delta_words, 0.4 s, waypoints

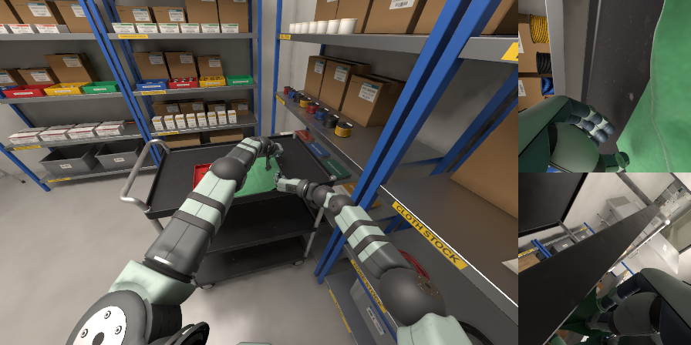R 84 458 533, -17 15 97, -98 8 -19, 0, tips 12 33 106, 19 42 106, 5 41 107, -11 38 102. L 69 485 718, -20 82 54, -89 8 -45, 25, tips 13 -21 104, 17 -58 105, 3 -58 105, -11 -58 102. Head 32 39. Camera 1359, 0 63 77, 100 0 0

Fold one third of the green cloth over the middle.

R right 0t503525489i498487495m499491496r500501500 L down 6 away 1t500500500i500500500m500500500r500500500
